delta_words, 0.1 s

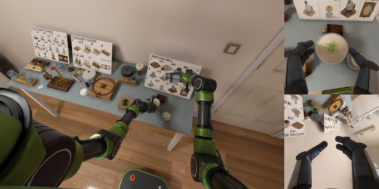R 162 619 554, -76 39 51, -64 -35 -68, 20, tips 0 -19 145, 12 18 147, -12 18 146. L 98 935 542, 31 70 64, 90 0 -44, 91, tips 0 55 146, 12 -54 147, -12 -54 147. Base. Camera 1036, 0 83 56, 100 0 0

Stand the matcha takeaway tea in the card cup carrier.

R right 0 open 1t500500500i500500500m500500500 L right 0 close 9t500495500i500504500m500505500 B500500500
